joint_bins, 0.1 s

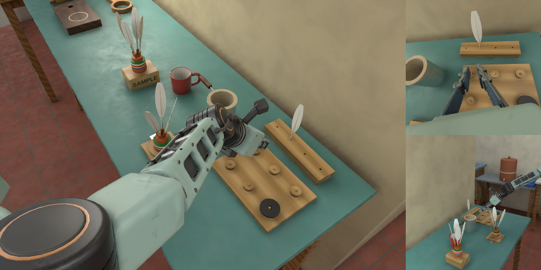R joints 14 81 64 95 -120 29 -127, 612 393 94, 43 53 -73, 78 -62 2, 21. Torso joints 427. Base. Camera 504 -118 693, -5 65 -75, 100 7 0

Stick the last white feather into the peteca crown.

116 131 126 108 139 132 123 39 128 128 128 128
